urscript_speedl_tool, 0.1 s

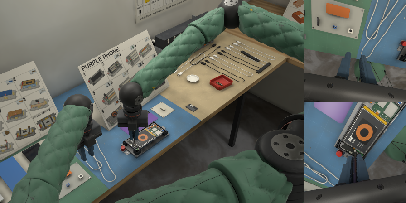R -73 917 900, 0 100 0, 100 0 -1, 9. L -225 853 752, 0 100 0, 72 0 69, 20. Base. Camera 994, 0 64 77, 100 0 0

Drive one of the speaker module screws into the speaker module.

speedl(in_tool([0.009, -0.009, 0.000, 0.08, -0.05, 1.57]), a=5) # right
rq_move(254) # right
speedl(in_tool([0.000, 0.000, 0.000, 0.00, 0.00, 0.00]), a=5) # left
rq_move(209) # left
set_base([0.000, 0.000, 0.00])
